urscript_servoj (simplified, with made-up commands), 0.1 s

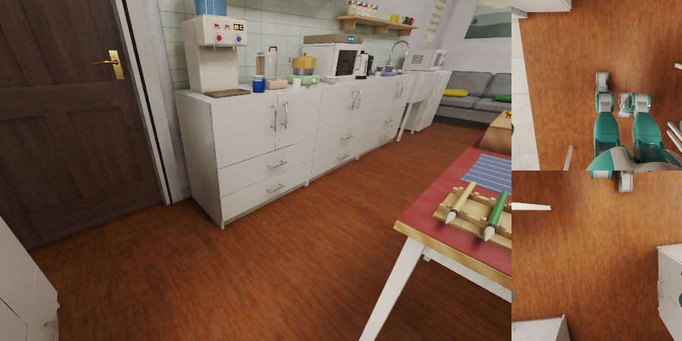R joints 104 59 -50 113 116 -110 -6, 349 -130 1166, 0 0 -100, 0 100 0, 126, tips 0 -75 146, 12 74 147, -12 74 147. L joints 108 67 -60 116 -62 103 -11, 350 152 1153, 0 0 -100, 0 -100 0, 126, tips 0 75 145, 12 -74 147, -12 -74 147. Torso joints 478. Base. Head -34 29. Camera 184 -51 1059, 72 -49 -48, -56 -83 0
right: servoj([1.8094, 1.0312, -0.8790, 1.9770, 2.0225, -1.9151, -0.0987])
right: rq_move(0)
right: set_thumb([0.000, -0.075, 0.146])
right: set_index([0.012, 0.074, 0.147])
right: set_middle([-0.012, 0.074, 0.147])
left: servoj([1.8848, 1.1638, -1.0513, 2.0254, -1.0877, 1.7931, -0.1977])
left: rq_move(0)
left: set_thumb([0.000, 0.075, 0.145])
left: set_index([0.012, -0.074, 0.147])
left: set_middle([-0.012, -0.074, 0.147])
set_torso([0.478])
set_base([0.000, 0.000, 0.0000])
set_head([-0.5986, 0.5004])

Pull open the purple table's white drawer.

right: servoj([1.8103, 1.0322, -0.8781, 1.9806, 2.0247, -1.9147, -0.0953])
left: servoj([1.8857, 1.1654, -1.0501, 2.0294, -1.0859, 1.7924, -0.1947])
set_base([0.052, -0.003, -0.0187])
